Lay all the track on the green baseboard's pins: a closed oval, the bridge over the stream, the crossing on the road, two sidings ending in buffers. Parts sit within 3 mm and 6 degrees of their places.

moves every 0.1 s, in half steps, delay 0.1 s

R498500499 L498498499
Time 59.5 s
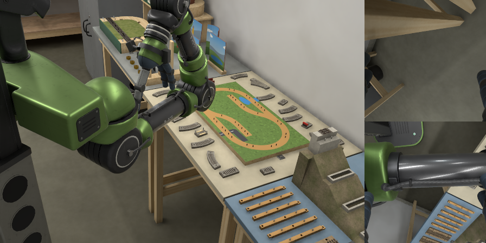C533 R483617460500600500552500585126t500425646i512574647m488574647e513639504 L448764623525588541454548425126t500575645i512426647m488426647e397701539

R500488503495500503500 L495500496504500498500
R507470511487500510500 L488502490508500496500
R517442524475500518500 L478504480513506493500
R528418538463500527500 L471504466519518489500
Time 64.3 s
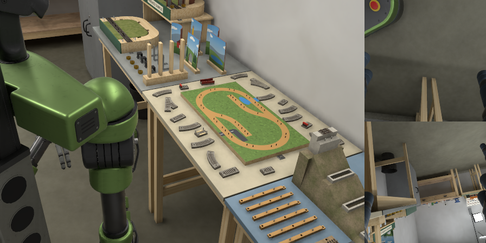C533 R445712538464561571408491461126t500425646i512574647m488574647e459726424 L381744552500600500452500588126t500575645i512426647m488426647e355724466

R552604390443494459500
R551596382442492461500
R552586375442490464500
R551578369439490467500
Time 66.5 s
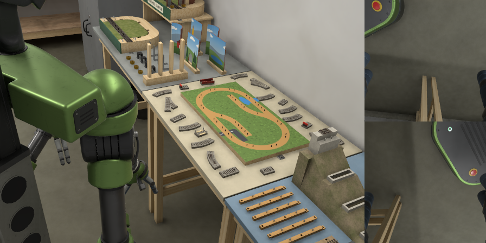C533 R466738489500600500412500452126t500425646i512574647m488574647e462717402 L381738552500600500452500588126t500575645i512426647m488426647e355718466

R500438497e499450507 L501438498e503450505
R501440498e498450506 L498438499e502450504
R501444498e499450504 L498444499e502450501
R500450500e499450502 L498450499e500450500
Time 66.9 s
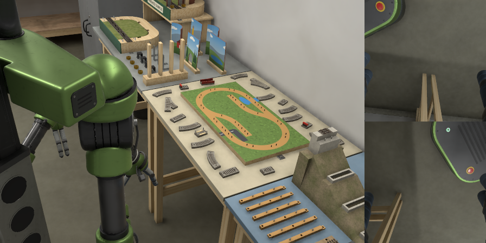C533 R466728489500600500413500452126t500425646i512574647m488574647e462708403 L381728552500600500452500588126t500575645i512426647m488426647e355709467

R498450499e499450502 L501452498e500450500
R498450499e499450502 L501450498e500450500
R498450499e500450500 L500450500e500450500
R498450499e499450502 L498448499e500450500
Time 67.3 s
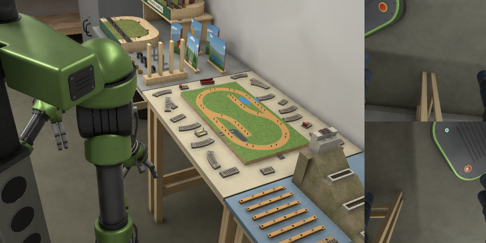C533 R466719489500600500412500452126t500425646i512574647m488574647e462700403 L381719552500600500452500588126t500575645i512426647m488426647e355701467

R500450500e499450502 L498450499e500450500
R501452498e500450500 L498452499e498450499
R501450498e499450502 L500450500e500450500
R500450497e500450500 L500450500e500450500
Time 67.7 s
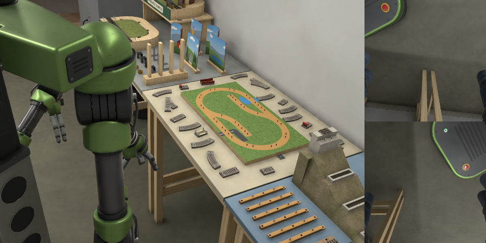C533 R466711489500600500412500452126t500425646i512574647m488574647e462691403 L381711552500600500452500588126t500575645i512426647m488426647e355692467

R498448499e499450502 L500448500e500450500
R498450499e499450502 L500450497e498450499
R498450499e499450502 L500450497e500450500
R498452499e499450502 L500450497e500450500
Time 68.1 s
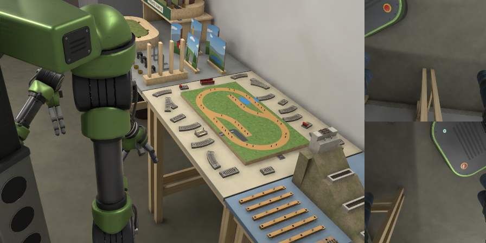C533 R466701489500600500412500452126t500425646i512574647m488574647e462682403 L381701552500600500452500588126t500575645i512426647m488426647e355683467

R500450500e499450502 L500450500e500450500
R500450500e499450502 L500450500e500450500
R500450500e499450502 L500450500e500450500
R500450497e500450500 L498450499e500450500
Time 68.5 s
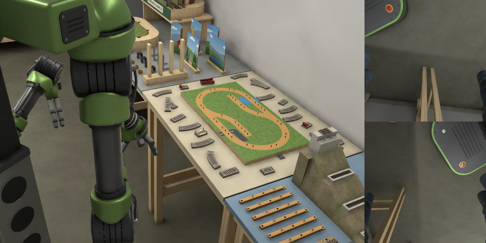C533 R466693489500600500412500452126t500425646i512574647m488574647e462674403 L381693552500600500452500588126t500575645i512426647m488426647e355675467

R500450497e500450500 L498450499e500450500
R500452497e500450500 L498452499e498450499
R498452499e500450500 L498452499e498450499
R498450499e499450502 L500450497e500450500
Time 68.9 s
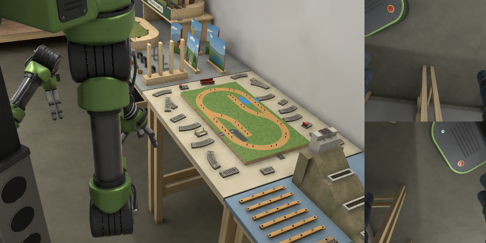C533 R466684489500600500412500452126t500425646i512574647m488574647e462665403 L381684552500600500452500588126t500575645i512426647m488426647e355666467

R500448500e499450502 L501448498e500450500
R500448500e499450502 L500448500e502450501
R500450500e499450502 L500450500e500450500
R498450499e499450502 L498450499e500450500
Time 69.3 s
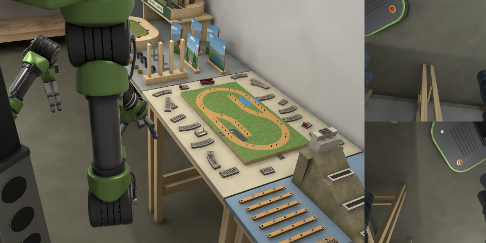C533 R466675489500600500412500452126t500425646i512574647m488574647e462656403 L381675552500600500452500588126t500575645i512426647m488426647e355657467

R500450497e499450502 L500450497e500450500
R500450497e499450502 L498448499e500450500
R500450497e500450500 L498450499e500450500
R498452499e500450500 L498452499e500450500
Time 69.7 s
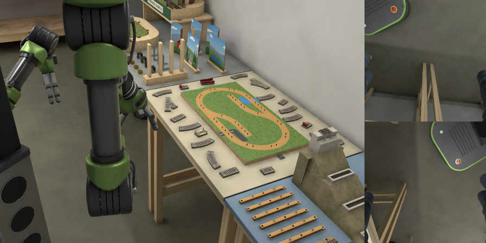C533 R466668489500600500412500452126t500425646i512574647m488574647e462648403 L381668552500600500452500588126t500575645i512426647m488426647e355649467

R498452499e500450500 L501452498e500450500
R500450500e499450502 L501450498e500450500
R501448498e499450502 L500448500e500450500
R501448498e499450502 L498448499e500450500
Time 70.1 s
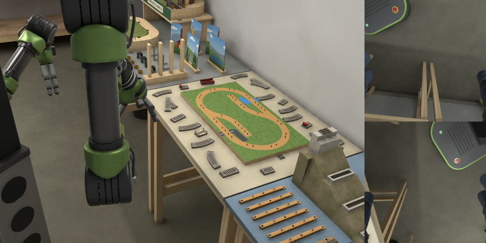C533 R466658489500600500412500452126t500425646i512574647m488574647e462639403 L381658552500600500452500588126t500575645i512426647m488426647e355640467

R498452499e500450500 L498450499e500450500
R498454499e500450500 L498454499e500450497
R498460499e500450497 L498460499e498448496
R500466497e501452496 L500466497e497452495
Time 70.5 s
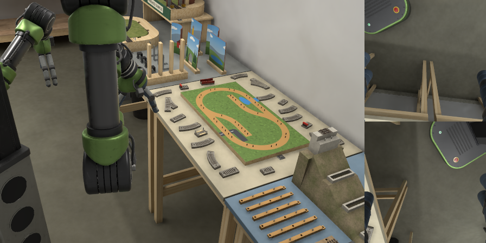C533 R466650489500600500412500452126t500425646i512574647m488574647e462630403 L381650552500600500452500588126t500575645i512426647m488426647e355631467

R500474497e501464496 L500474497e498464496
R500482497e500478500 L500482497e498478499
Re499490502 Le500490500
L500494500
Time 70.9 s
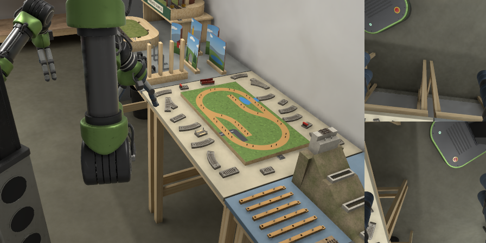C533 R466645489500600500412500452126t500425646i512574647m488574647e462623402 L381645551500600500452500588126t500575645i512426647m488426647e354625466

hold
hold
hold
hold
hold
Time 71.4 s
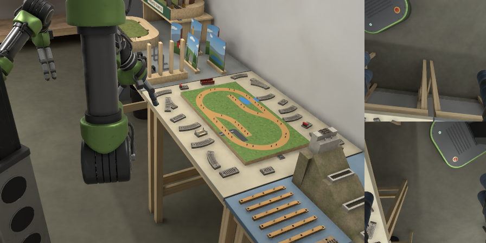C533 R466644488500600500412500452126t500425646i512574647m488574647e462623402 L381644552500600500452500588126t500575645i512426647m488426647e354624466

hold
hold
hold
hold
R498498499
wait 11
R500494500 L498494499
R500482500e499484502 L498482499e500482500
R500464500e499466502 L498464499e500464500
R498450499e499450502 L500450500e500450500
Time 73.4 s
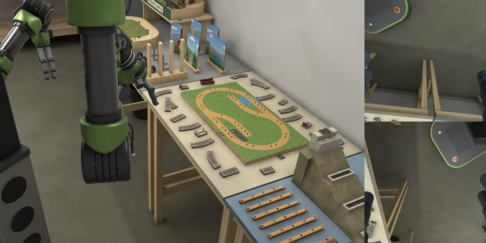C533 R466643489500600500413500452126t500425646i512574647m488574647e462623402 L381643552500600500452500588126t500575645i512426647m488426647e355624466

R500446497e499448502 L500446497e500448500
R500454497e500450500 L500454497e498450499
R500470497e498464499 L500470497e500464497
hold
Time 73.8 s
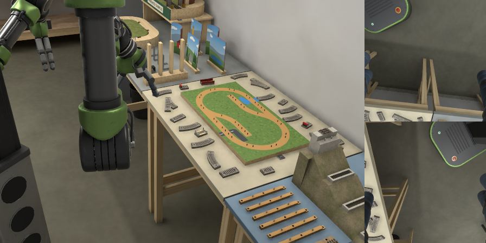C533 R466635489500600500412500452126t500425646i512574647m488574647e462614402 L381635552500600500452500588126t500575645i512426647m488426647e355615466

hold
hold
B501500499
B505501495
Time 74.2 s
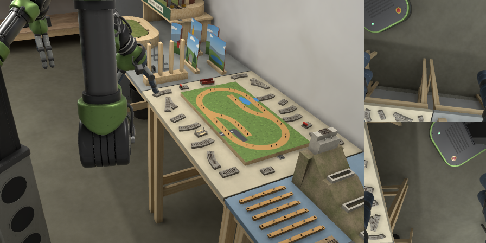C533 R466633489500600500412500452126t500425646i512574647m488574647e462612402 L381633552500600500452500588126t500575645i512426647m488426647e354613466

B512503487
B520505479
B528506471
B536507463
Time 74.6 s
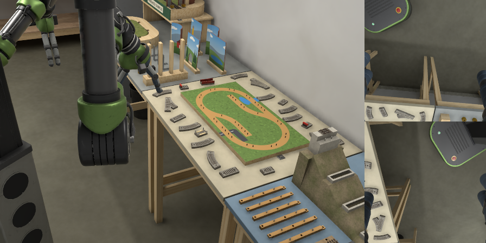C533 R469633490500600501410501455126t500425646i512574647m488574647e462612404 L388633557501600501456500590126t500575645i512426647m488426647e357613472

B543508456
B549510449
B553510444
B558511439
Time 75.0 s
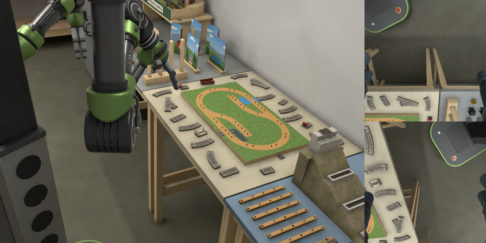C533 R483633499500600500405500468126t500425646i512574647m488574647e464612413 L410633576500600500468500595126t500575645i512426647m488426647e367613493

B562511435
B565511432
R504500502 B567511430
B568512429
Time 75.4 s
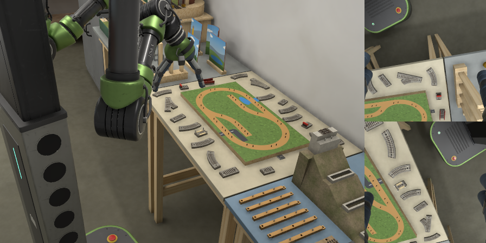C533 R500633506501600500401501484126t500425646i512574647m488574647e468612425 L441633593501600500484500599126t500575645i512426647m488426647e388613522

B568512429
L500498498 B566512430
B564511432
B562511435
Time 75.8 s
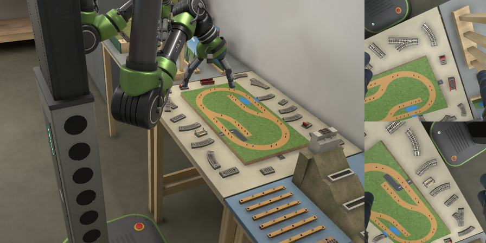C533 R526633511500600500400500506126t500425646i512574647m488574647e475612438 L489633610500600500507500600126t500575645i512426647m488426647e416613549

B558510440
B553510445
B547509450
B542508456
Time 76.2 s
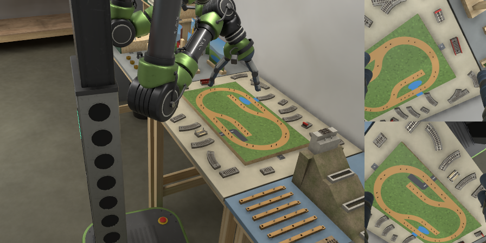C533 R546633510500600500403500523126t500425646i512574647m488574647e483612447 L526633614500600500524500597126t500575645i512426647m488426647e445613567

B535507463
B527506471
B519505479
B512503488
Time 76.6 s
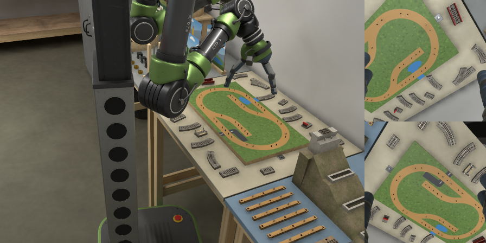C533 R557633508500600500406500533126t500425646i512574647m488574647e489612452 L548633613500600500533500594126t500575645i512426647m488426647e464613575

hold
hold
hold
hold
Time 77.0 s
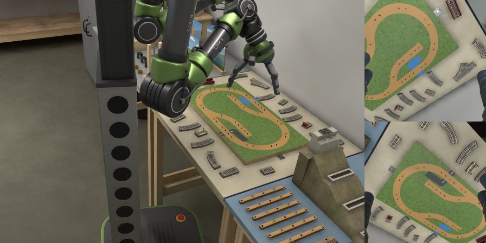C533 R558633508500600500406500534126t500425646i512574647m488574647e491612453 L550633613500600500534500594126t500575645i512426647m488426647e468613577

hold
hold
hold
hold
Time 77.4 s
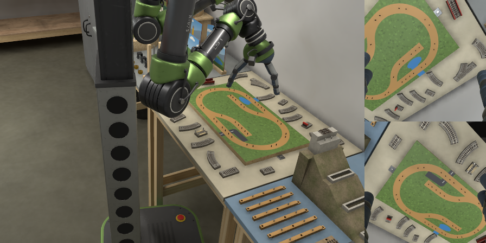C533 R559633508500600500406500534126t500425646i512574647m488574647e491612454 L550633613500600500534500594126t500575645i512426647m488426647e468613577

hold
hold
E503504
E518524
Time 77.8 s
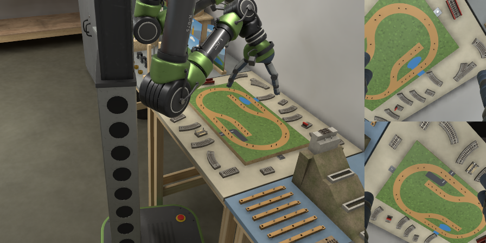C533 R559633508500600500406500534126t500425646i512574647m488574647e491612454 L550633613500600500534500594126t500575645i512426647m488426647e468613577

E542553
E563581
E572592
E562580
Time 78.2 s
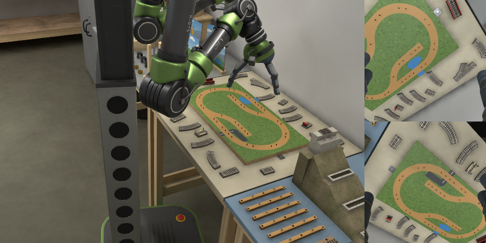C533 R559633508500600500406500534126t500425646i512574647m488574647e491612454 L550633613500600500534500594126t500575645i512426647m488426647e468613577

E540551
hold
hold
hold
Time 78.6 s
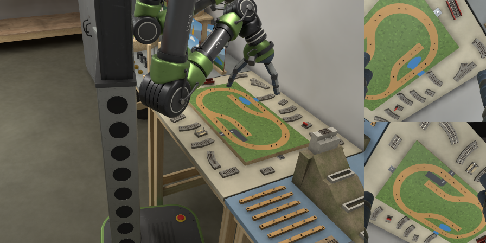C533 R558633508500600500406500534126t500425646i512574647m488574647e491612454 L550633613500600500534500594126t500575645i512426647m488426647e468613577

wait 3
Rt500506500i500494500m500494500 L501500506500498500500t500494500i500506500m500506500
Rt500512500i500488500m500488500 L506500513500494500500t500488500i500512500m500512500
Rt500511500i500489500m500489500 L512500522500488500500t500488500i500512500m500512500
Rt500511499i500490499m500490499 L517500531500484500500t500489500i500511500m500511500
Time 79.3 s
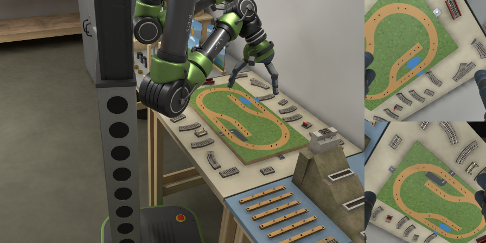C533 R558633508501600500406500534119t500431646i512567647m488567647e491612454 L551633614500600500533500594120t500569646i512432647m488432647e469613577

Rt500511500i500489500m500489500 L521504540500480500500t500489500i500511500m500511500
Rt500511500i500489500m500489500 L524508547502478500500t500489500i500511500m500511500
Rt500512500i500488500m500488500 L524516549502476500500t500489500i500511500m500511500
Rt500511498i500489498m500489498 L524522551502476500500t500489499i500511498m500511498
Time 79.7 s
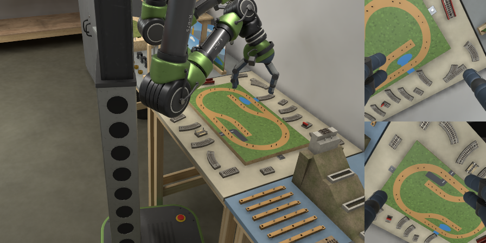C533 R559633508500600500406500534092t500445646i512554647m488554647e491612454 L554634620500600500523500597092t500555646i512446647m488446647e476615578

Rt500511493i500489493m500489493 L524532551502476500500t500489494i500511493m500511493
Rt500512487i500488487m500488487 L526542549502476500500t500489489i500512488m500512488
Rt500513486i500488486m500488486 L526554549502476500500t500488485i500512486m500512486
Rt500512490i500489490m500489490 L526564549500476500500t500489489i500510490m500510490
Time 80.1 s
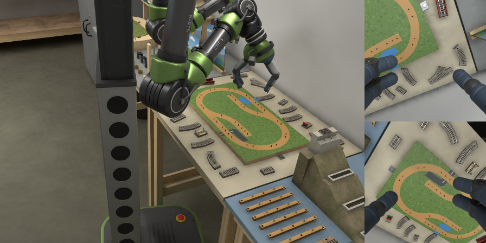C533 R559633508500600500406500534062t500460639i512538640m488538640e491612454 L559639629500600500508500600063t500541641i512461641m488461641e484615580

Rt500511495i500489495m500489495 L526576551500476498500t500494498i500503499m500503499
Rt500510499i500490499m500490499 L524586549502476498500t500499498i500501499m500501499
Rt500513500i500488500m500488500 L524596549502476498500t500496497i500503498m500503498
Rt500512500i500488500m500488500 L524604549502476500500t500487492i500510495m500510495
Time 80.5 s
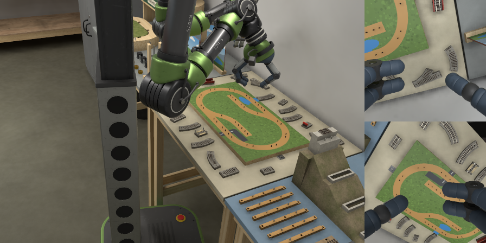C533 R559633508500600500406500534034t500474630i512525631m488525631e491612454 L564652638500600500494500600046t500532632i512469633m488469633e490615583

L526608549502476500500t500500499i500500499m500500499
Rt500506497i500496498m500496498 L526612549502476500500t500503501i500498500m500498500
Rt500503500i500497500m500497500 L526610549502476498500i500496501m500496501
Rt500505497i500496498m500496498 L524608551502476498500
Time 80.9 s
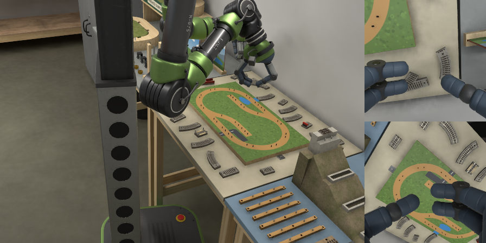C533 R559633508500600500406500534012t500485630i512514631m488514631e491612454 L568668646499600501481499598035t500526628i512474630m488474630e498615587

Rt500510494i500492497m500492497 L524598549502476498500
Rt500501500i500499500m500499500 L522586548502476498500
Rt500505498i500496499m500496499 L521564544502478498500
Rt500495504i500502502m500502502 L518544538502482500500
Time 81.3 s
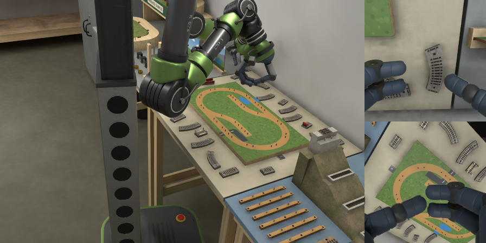C533 R559633508500600500406500534000t500493625i512509628m488509628e491612454 L573689656499600501465498594042t500530629i512471630m488471630e509612595

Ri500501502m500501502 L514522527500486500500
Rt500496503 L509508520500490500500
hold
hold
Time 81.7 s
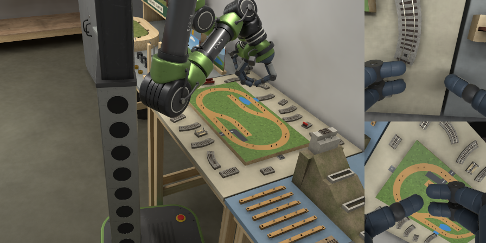C533 R559633508500600500406500534004t500489629i512510630m488510630e491612454 L576695662499600501456498590042t500530629i512471630m488471630e517609601

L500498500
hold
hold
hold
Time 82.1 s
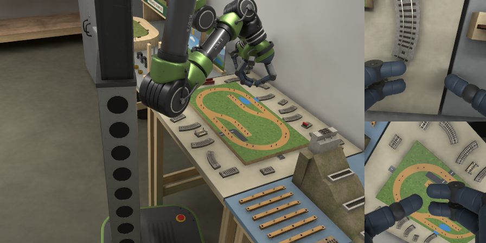C533 R559633508500600500406500534004t500489629i512510631m488510631e491612453 L577695662499600502455498589042t500530629i512471630m488471630e518609601

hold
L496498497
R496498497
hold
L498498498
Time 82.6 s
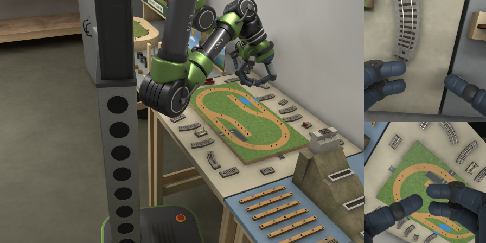C533 R559633508500600500406500534004t500489629i512510631m488510631e491612454 L577695662499600502455498589042t500530629i512471630m488471630e518609601

hold
hold
L501468496t500509508i500491508m500491508
L505440493500498498500t500515516i500483516m500483516
L510432488502496498500t500521514i500477514m500477514
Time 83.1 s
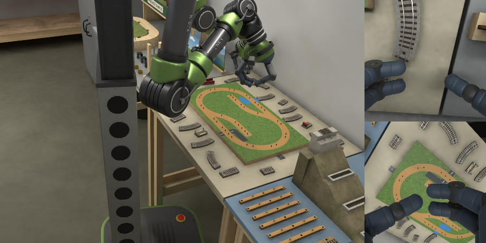C533 R558633508500600500406500534004t500489629i512510631m488510631e491612453 L577694662499600502455498589045t500532631i512469632m488469632e517609601

L513448484502494498500t500526509i500479508m500479508
L518470481500494498500t500525503i500476503m500476503
L522486479500494498500i500482501m500482501
L522496477500494498500t500510500
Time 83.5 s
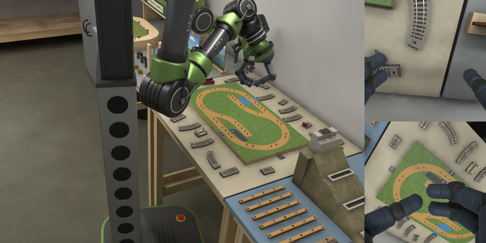C533 R558633508500600500406500534004t500489629i512510631m488510631e491612453 L579685660500600503453498588103t500561646i512441647m488441647e516610599

L522500477501494496500
L522498477501492496500t500502500
L522498477501492496500
L522498477500492498500
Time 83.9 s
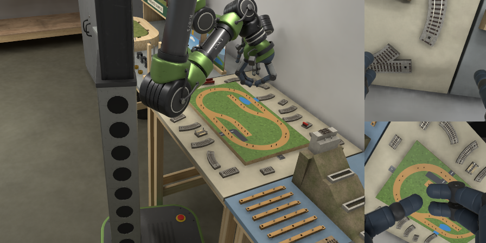C533 R559633508500600500406500534004t500489629i512510631m488510631e491612453 L583684656502600503449498586124t500571646i512430647m488430647e518609598

L522498477500494498500
L524498478501494496500
L524498478503492496500
L522498477501492496500
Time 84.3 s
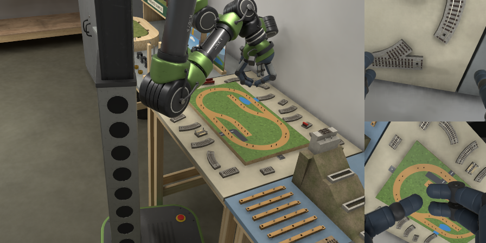C533 R558633508500600500406500534004t500489629i512510631m488510631e491612453 L587684653503600504446498584124t500571646i512430647m488430647e520609598

L522498477500492498500
L522498477501494496500
L522498477501494496500
L520502477501494496500
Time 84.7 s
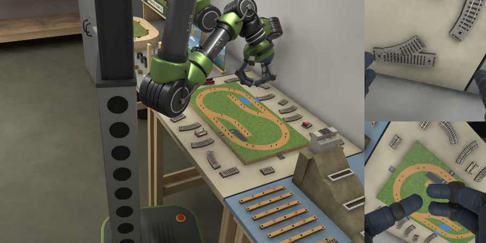C533 R558633508500600500406500534004t500489629i512510631m488510631e491612453 L592684649505600505442499581124t500571646i512430647m488430647e523608598

L520508479500492498500
L520522479500494498500
L519534483500494498500
L515540486500496498500
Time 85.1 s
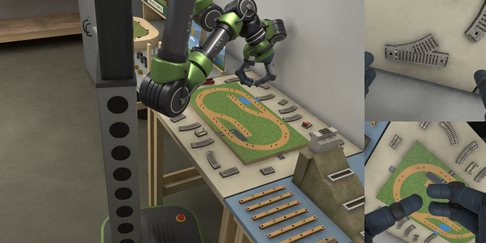C533 R558633508500600500406500534004t500489629i512510631m488510631e491612453 L596686645506600505438500579124t500571646i512430647m488430647e526606597

L508534489
L503522494500498498500
hold
hold
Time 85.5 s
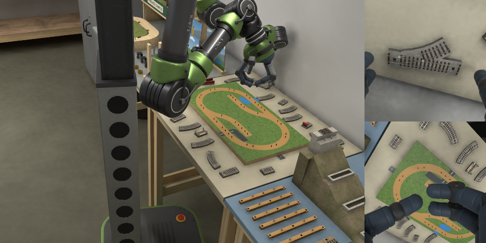C533 R559633508500600500406500534004t500489629i512510631m488510631e491612453 L598692643507600506437500578124t500571646i512430647m488430647e530604598

hold
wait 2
L498500498
L498504500
L498508500500502500500
